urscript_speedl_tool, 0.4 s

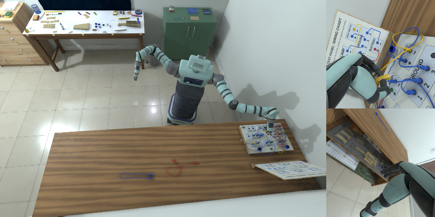R -193 1197 1065, -14 99 4, -22 1 -98, 81, tips 13 -10 103, 18 89 104, 3 90 105. L 958 1236 519, 29 96 -3, 12 0 99, 3, tips 15 -27 90, 16 -45 91, 6 -38 52. Base. Camera 1389, 4 86 51, 100 -5 0

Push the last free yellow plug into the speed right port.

speedl(in_tool([0.001, -0.001, -0.001, 0.00, 0.00, 0.00]), a=5) # right
rq_move(0) # right
set_thumb([0.000, 0.000, 0.000]) # right
set_index([0.000, 0.000, 0.000]) # right
set_middle([0.000, 0.000, 0.000]) # right
speedl(in_tool([-0.201, 0.057, 0.106, 0.00, -0.82, 0.00]), a=5) # left
rq_move(255) # left
set_thumb([0.002, -0.010, -0.008]) # left
set_index([0.002, 0.008, -0.010]) # left
set_middle([0.000, 0.000, 0.000]) # left
set_base([0.000, 0.000, 0.000])
